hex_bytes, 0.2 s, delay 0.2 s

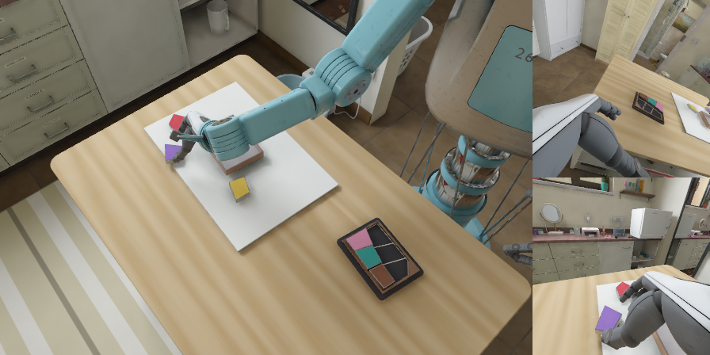R -203 789 635, -60 80 0, 0 0 100, 37, tips 15 11 125, 15 83 125, 6 44 74. L 473 728 398, -65 49 58, 45 -36 82, 96, tips 15 12 123, 21 -106 124, 4 -106 125. Base. Camera 1667, 0 82 57, 100 0 0

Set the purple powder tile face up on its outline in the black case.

7FE7FA8A08008008009BE800800800800800800800800800800800800800800800000800800800800800800800800800800800800
